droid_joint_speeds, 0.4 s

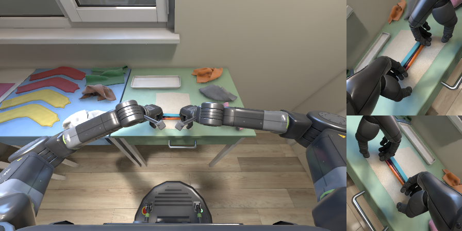R joints 73 39 -86 121 -143 70 -118, 440 -61 782, -1 0 -100, 91 42 0, 26, tips 15 26 124, 21 67 125, 4 67 125, -12 69 121, -27 70 109. L joints 53 38 -61 122 34 -79 45, 444 81 782, 0 0 -100, -91 42 0, 25, tips 15 -27 125, 21 -67 125, 4 -67 125, -13 -68 121, -28 -70 109. Torso joints 215. Base. Head 0 48. Camera 129 0 1290, 58 0 -82, 0 -100 0

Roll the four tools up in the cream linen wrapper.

[-0.03, 0.00, -0.02, -0.01, -0.06, -0.02, 0.01, 0.72, 0.000, 0.000, 0.000, 0.000, 0.000, 0.000, 0.000, 0.000, 0.000, 0.000, 0.000, 0.000, 0.000, 0.000, 0.000, -0.03, 0.01, -0.01, -0.02, -0.05, 0.05, -0.01, 0.73, 0.000, 0.000, 0.000, 0.000, 0.000, 0.000, 0.000, 0.000, 0.000, 0.000, 0.000, 0.000, 0.000, 0.000, 0.000, 0.000, 0.000, 0.000, 0.000, 0.00, 0.00]
